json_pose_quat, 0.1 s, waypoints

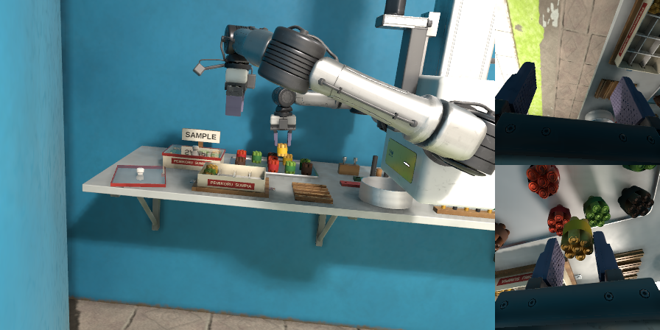R 351 -532 124, -8 0 -100, -100 1 8, 39. L 513 -71 286, 0 0 -100, 0 -100 0, 94. Base. Camera 443 997 407, 2 -97 -24, -100 -4 8
{"right": {"position": [0.351, -0.532, 0.124], "rotation": [0.030, 0.703, -0.710, -0.027], "gripper": 0.039}, "left": {"position": [0.513, -0.071, 0.286], "rotation": [0.000, -1.000, 0.000, 0.000], "gripper": 0.094}, "base": [0.000, 0.000, 0.000]}

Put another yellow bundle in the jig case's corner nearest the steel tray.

{"right": {"position": [0.393, -0.460, 0.123], "rotation": [0.035, 0.703, -0.709, -0.037], "gripper": 0.036}}
